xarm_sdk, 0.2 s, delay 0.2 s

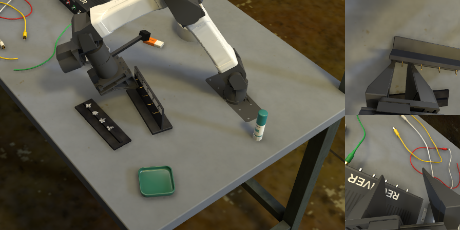R 301 -304 963, 72 9 -69, 54 -69 48, 75. L 306 154 902, -36 6 -93, 13 99 1, 24. Camera 895 1149 1985, -41 -56 -72, -84 55 5
right.set_servo_cartesian([301.2, -304.4, 962.7, 144.9, -32.8, 59.2])
right.set_gripper_position(850)
left.set_servo_cartesian([305.7, 154.0, 901.6, 179.4, -21.3, 172.6])
left.set_gripper_position(272)

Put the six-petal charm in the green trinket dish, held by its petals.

left.set_servo_cartesian([305.2, 153.5, 902.2, 179.5, -21.1, 172.8])
left.set_gripper_position(182)
